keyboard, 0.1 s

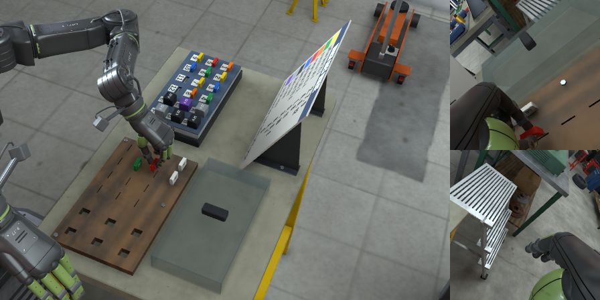R -225 856 493, 0 100 0, 90 0 -45, 96, tips 15 -12 123, 21 106 124, 4 106 125, -13 107 122, -28 104 102. L -92 1093 957, 0 100 0, -92 0 39, 0, tips 15 -35 123, 17 -55 125, 6 -44 71, -10 -40 62, -21 -39 57. Camera 1138, 5 73 68, 100 -7 0

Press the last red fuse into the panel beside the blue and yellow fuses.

L> d2 r14 w9 ring 0 0 -1
